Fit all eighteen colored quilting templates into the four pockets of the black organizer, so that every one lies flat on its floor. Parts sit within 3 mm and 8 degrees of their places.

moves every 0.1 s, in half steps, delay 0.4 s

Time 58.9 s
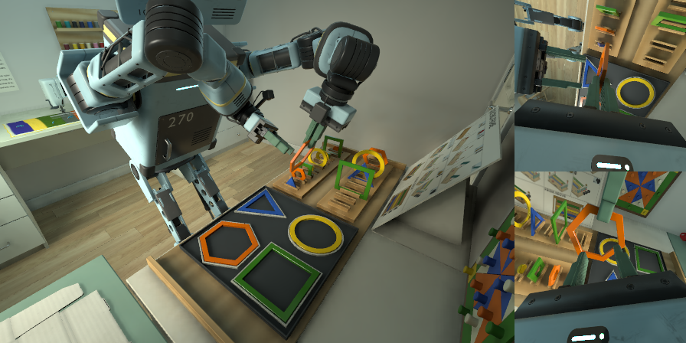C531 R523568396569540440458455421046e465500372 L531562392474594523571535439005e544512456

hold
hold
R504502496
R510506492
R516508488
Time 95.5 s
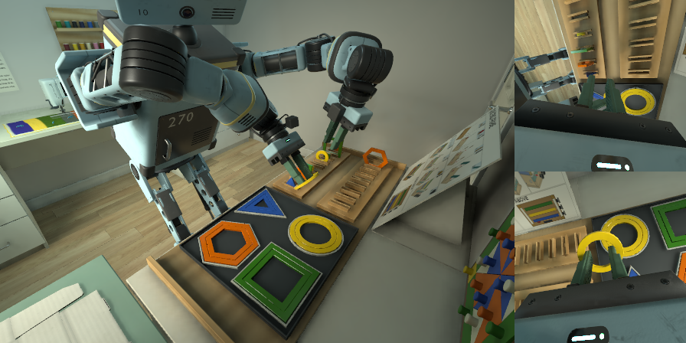C531 R533585379552572453433499425028e457511355 L551568403484596521540526412020e553516469

R505532456533498539500 L584524556488554498500e514512562
R503534460529500533500 L584526554488554498500e512512554
R503536470521500527500 L585524552486554498500e511516552
R501536482513498518500 L580526554488554500500e509522548
R504516492506498506500 L577518550488550498500e505512542
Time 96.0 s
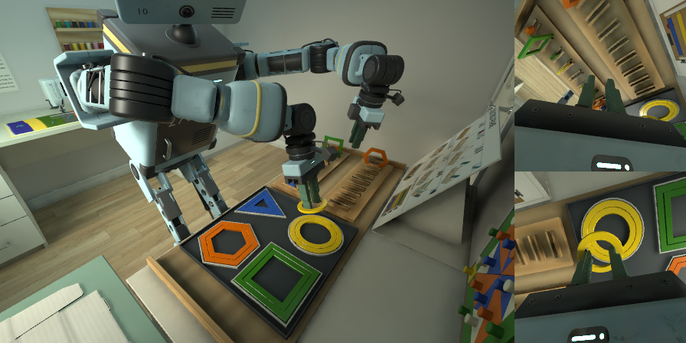C531 R535594366521596480434499425029e455520350 L574574418494599514492513401020e559520486

R498516498 L561522542490542500500
L541512527492528500500
R500502498 L522508515496516498500
L510502504
L502500500500502500500
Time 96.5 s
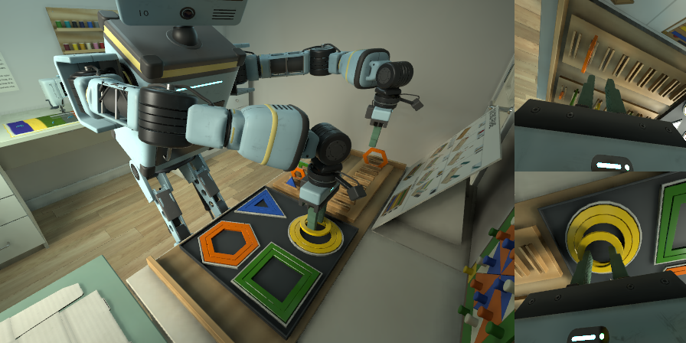C531 R535603359500600499435499424029e460532354 L596581432500600504446503416020e562524499

R500500500
hold
R500502496 L500504500
R500508488 L500512498
R500510486 L498520496
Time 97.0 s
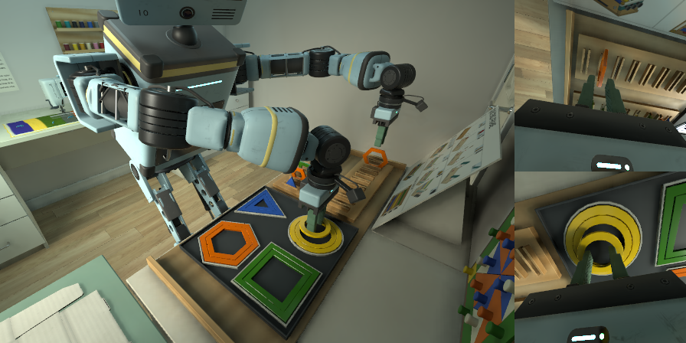C531 R535604359500600499435499424029e460532354 L603583436500600500434500425020e562526502

R502508492 L498524496
R502508498 L500524498
R500510502 L502520500
R500510500 L500512500500500500480
R500508500
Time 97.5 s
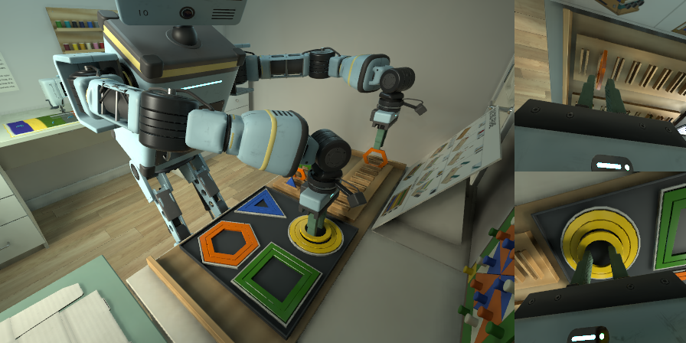C531 R535605357500600499435499424029e460533354 L602586436500600500434500425020e562527502

R498506500
L500500500
hold
hold
hold
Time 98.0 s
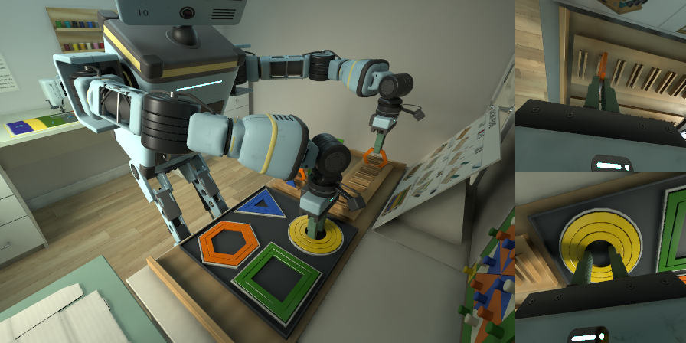C531 R535607357500600498435499424029e461534355 L602589435500600500434500425006e562529502

hold
R500502500500500502490 L500494500
R500502500500500502490 L500484500
R498500500500500500500 L494468498500496500500
L484458492502488500500
R498492498 L463458481508472500500e496470488
R498484498 L443462470512456502500
R496480498498500500500 L427472464514444502500
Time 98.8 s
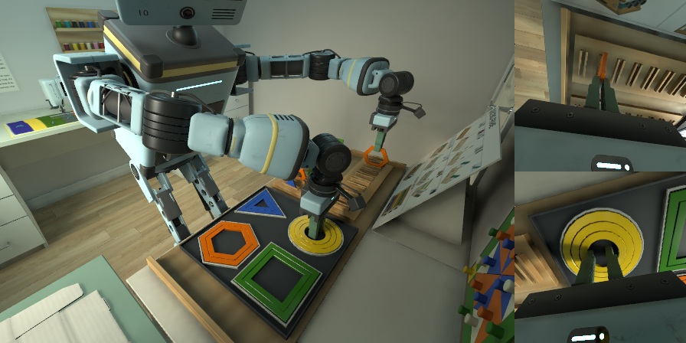C531 R536607357500600499435499424020e461535355 L602587435500600500435500424005e562529502

R492480502496500498497 L419480460516436502500
R478474509488496492500 L419484460516436502500
R461466519482492487500 L421484462516438500500e491484456
R449466525476488483500 L425484464514444500500e491482458
R443468528473486481500e457436471 L431486466512448502500
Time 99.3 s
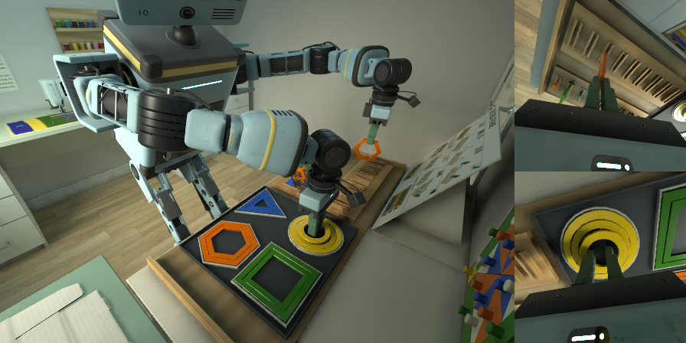C531 R535604357501600498435499424019e460533354 L589578429498600509466507406005e561522497

R437470530471486481500 L433488468512448502500
R433460534469486479500 L429484464514444502500
R427462540465484477500 L421486462516440502500
R441458546461482475500 L415484458516438500500
R464454553461482473504 L415482454514440500500
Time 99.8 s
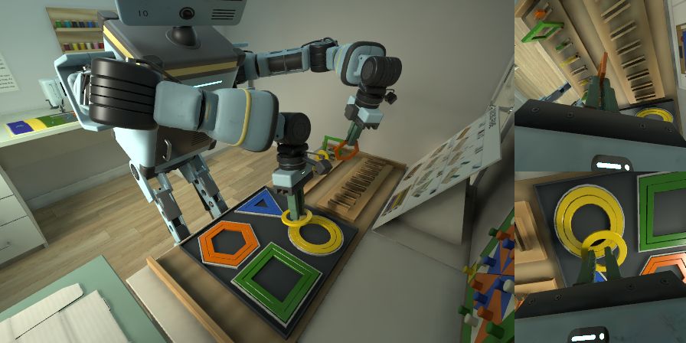C531 R523596362516596478441491420017e450520345 L568574419489598519518521404005e559519486

R500452564459480473500e550464557 L420484446510452500500e475488449
R530450573459480473500e572468582 L428484440508466502500e470486443
R544448577457480471500e577476596 L434486436504482502500
R548448577459482471500e571484602 L444488436
R550458565463484475500e559492594 L457492451
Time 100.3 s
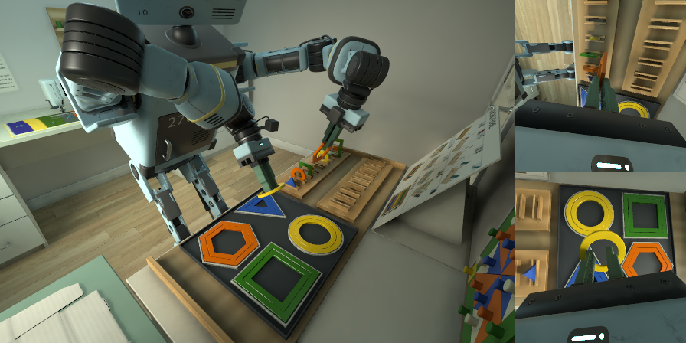C531 R510584375543576452450475417021e445505346 L546569408477595523564533430005e555517474

R549468547469486479500e542506567 L475494469
R539482523480490485500e523514533 L488498486
R528496505490496494500
R514500496496498498500
hold
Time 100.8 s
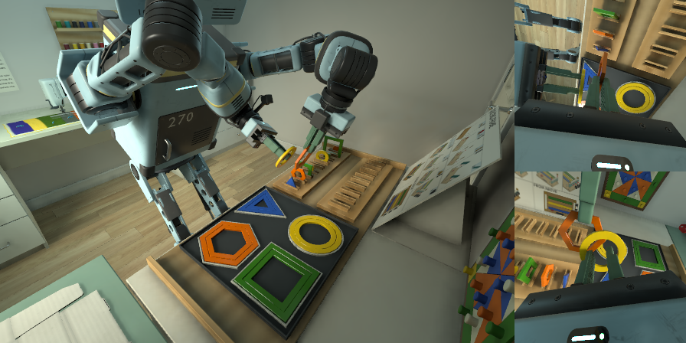C531 R522571394567541438455456422021e464499371 L531566393474594523571535439005e547515459

hold
hold
R506504494
R514508490
R518510485500500502500
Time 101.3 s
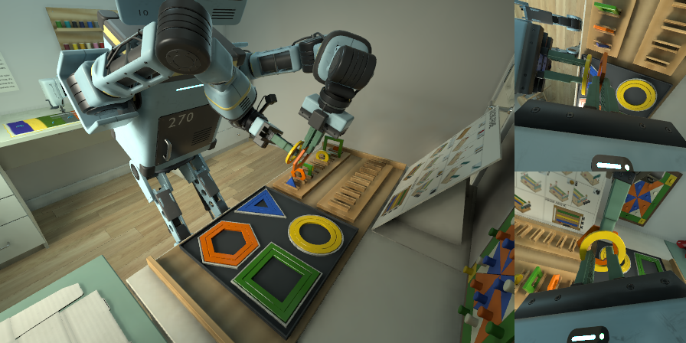C531 R527570396571533438455453424021e467501375 L531566392474594522571535439005e546515457

R520510485
R518510485
R512504490500500500516
R504502494
hold
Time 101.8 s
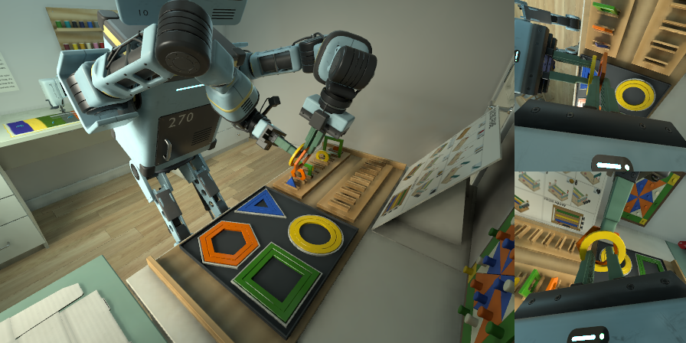C531 R529571393571534438456453424021e467502375 L531566392474594522571534439005e546515457

R502502498
hold
hold
hold
hold
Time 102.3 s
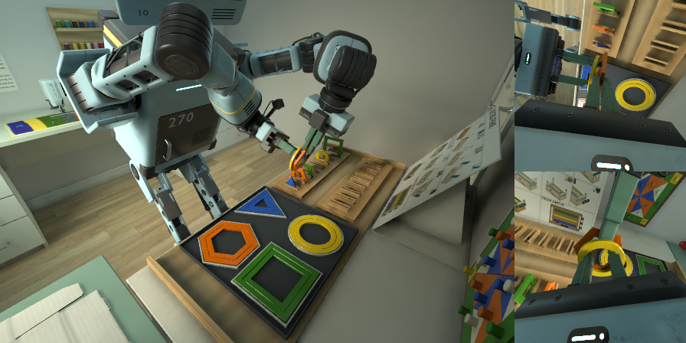C531 R531572392571534438456453424028e467504374 L531566392474594522572534439005e546515457

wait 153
R500500500 L500500498
R498500502 L506502496
R494498504 L518504497
R488496506 L532506505
R482494505 L547502529
R480492503 L558494554
R478492499 L564490572
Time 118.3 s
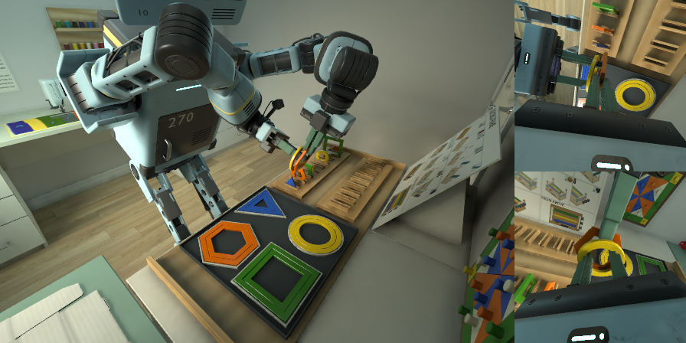C531 R531572392571534438456453424029e467504374 L532567391473594522571535439005e545515457

R476494495 L566488580e536488577
R478496493 L564488580e530484571
R484498494 L558488572e524494565
R488500496 L540496553e517502544
R494498496 L527494533
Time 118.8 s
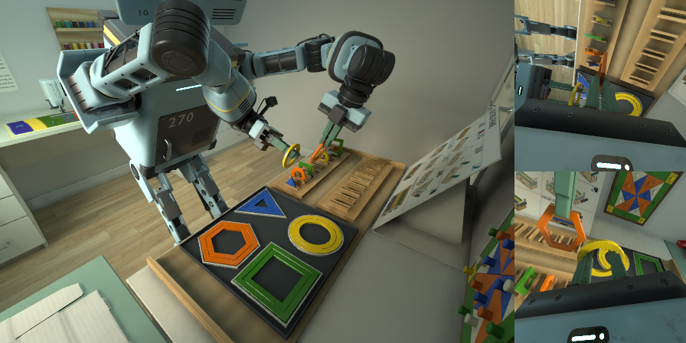C531 R526571393571534438456453424029e466502373 L546566403473594522571534439005e551516466

L512496514
hold
L500500500
hold
hold
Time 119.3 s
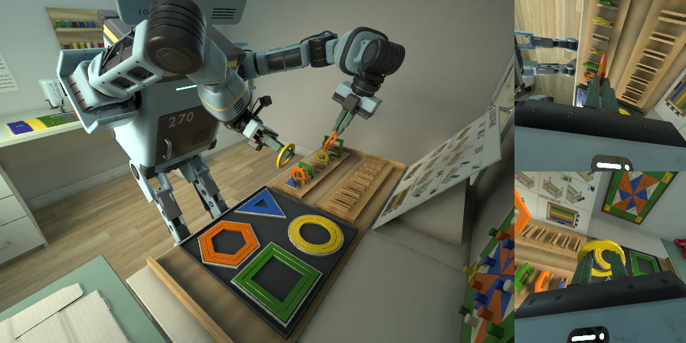C531 R523570391571534438456453424029e464501371 L558564418473594522571535439005e557514481

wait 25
R502506494506502504500
R504512484512506508500
R511524470522510515500e481502467
R515534460531514521500
R519538455537518525500
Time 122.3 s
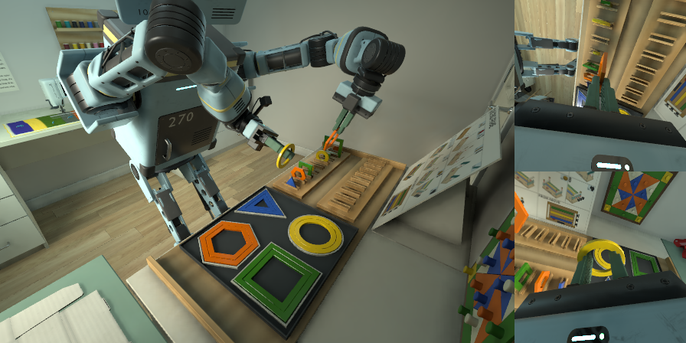C531 R523570391571534438456453424029e464501371 L558564418474594522571535439005e557514482

R519542453541518527500
R519542453541518527500
R517540452541518527500
R519540455541518527500
R519538455541518527500
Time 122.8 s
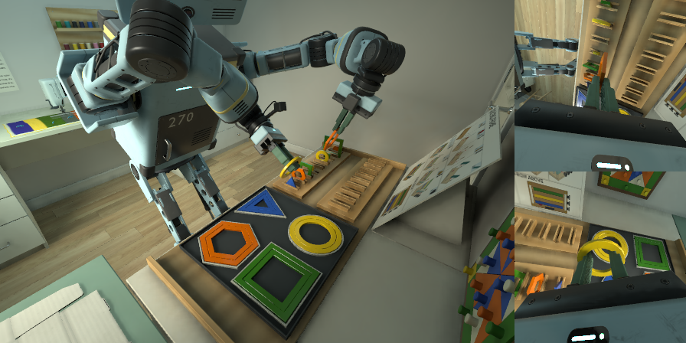C531 R526577383557558442454464419029e459503361 L558564418474594522571535439005e557514482

R519538455541518527500
R519536457539518527500
R519536459539518527500
R519536461537518525500
R515538468529514519500
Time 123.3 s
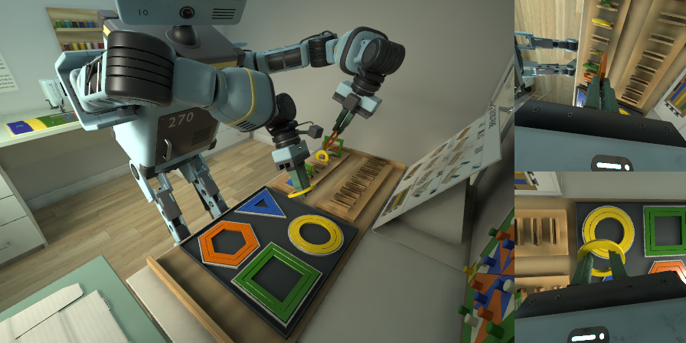C531 R531588370530588463446484417029e454514351 L558564418474594522571535439005e557514482

R511538478520508513500
R506530488510504506500
R502522496
R500510498
hold
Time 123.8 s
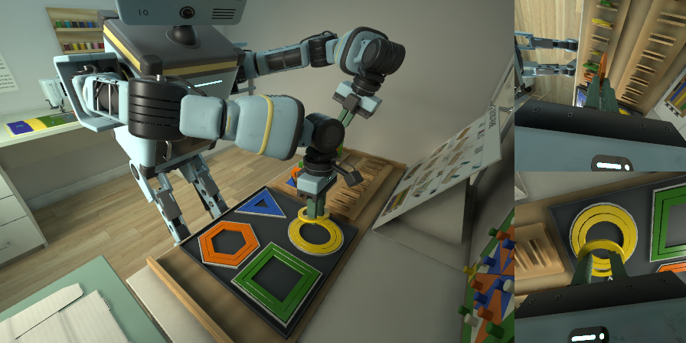C531 R535599359504600495436498423029e459529353 L558564418474594522571535439005e557514482

hold
R500500500
hold
hold
hold
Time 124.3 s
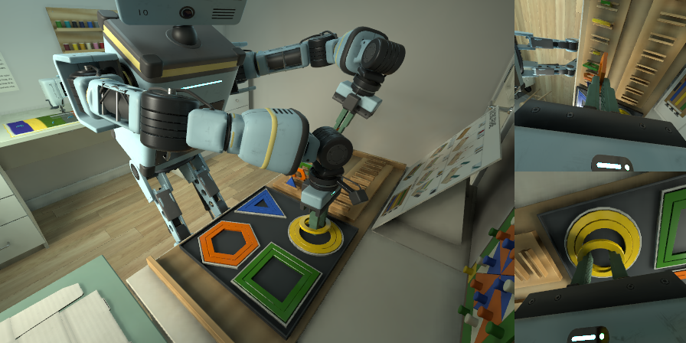C531 R536604357501600499435500424029e460533355 L558564418474594522571535439005e557514482

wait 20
R500506492
R500512484
R500514488
R500512496
R500508500
R500506500
hold
R500504500
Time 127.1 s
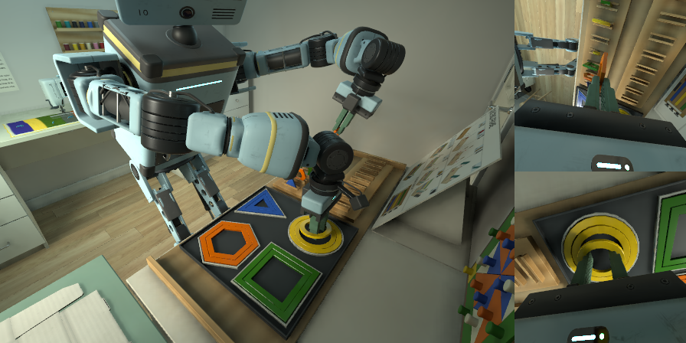C531 R536606355501600499434500424029e460534355 L558564418474594522571535439005e557514482

hold
hold
hold
hold
hold
